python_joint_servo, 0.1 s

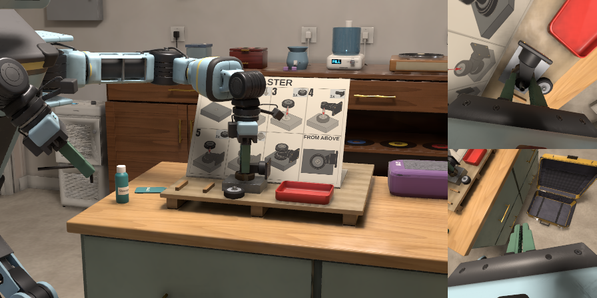R joints 151 36 -115 122 -106 40 47, 515 -38 872, 41 49 -77, 76 -65 0, 4. L joints 120 70 -89 86 89 -87 53, 525 495 761, -3 -1 -100, 60 -80 -1, 26. Torso joints 271. Base. Camera 1309 -791 1154, -54 81 -23, 84 55 -1
right.servo_j([2.642, 0.624, -1.999, 2.136, -1.848, 0.704, 0.829])
right.gripper.move(0.004)
left.servo_j([2.089, 1.221, -1.553, 1.506, 1.559, -1.518, 0.933])
left.gripper.move(0.026)
torso.move(0.271)
base.move(0.000, 0.000, 0.000)

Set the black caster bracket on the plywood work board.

right.gripper.move(0.000)
left.servo_j([2.093, 1.228, -1.549, 1.516, 1.554, -1.517, 0.937])
left.gripper.move(0.018)
